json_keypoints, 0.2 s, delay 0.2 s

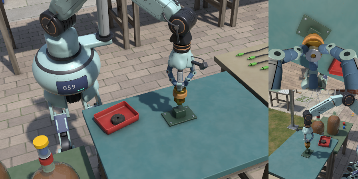R 448 362 159, -1 0 -100, 2 -100 0, 25, tips 0 -20 146, 18 10 146, -17 10 146. Camera 1332 -69 871, -77 22 -60, 31 95 -5
{"arm": {"points": [449.2, 361.5, 278.6, 447.8, 384.1, 158.7, 448.9, 339.5, 158.6], "thumb": [0.0, -20.4, 145.9], "index": [17.7, 9.9, 146.1], "middle": [-17.2, 10.5, 146.0]}}

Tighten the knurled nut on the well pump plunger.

{"arm": {"points": [448.6, 362.3, 278.7, 456.1, 387.2, 158.7, 440.7, 337.0, 158.8], "thumb": [0.0, -24.9, 146.3], "index": [21.5, 12.0, 146.4], "middle": [-21.2, 13.0, 146.2]}}
